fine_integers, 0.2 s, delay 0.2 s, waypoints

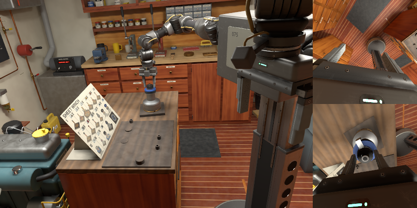R 293 -681 192, 0 0 -100, -83 56 0, 53. L 466 428 543, 0 0 -100, 0 -100 0, 110. Base. Camera 772 694 771, -31 -84 -44, -92 39 -9
29295,-68096,19185,-14677,27760,-20,5304,46646,42834,54283,-31411,-3,-5,11000,0,0,0

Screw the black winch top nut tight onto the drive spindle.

29227,-68111,19203,-25304,18597,-26,5304,46688,42780,54301,-31413,-3,-7,11000,-2,-2,-12
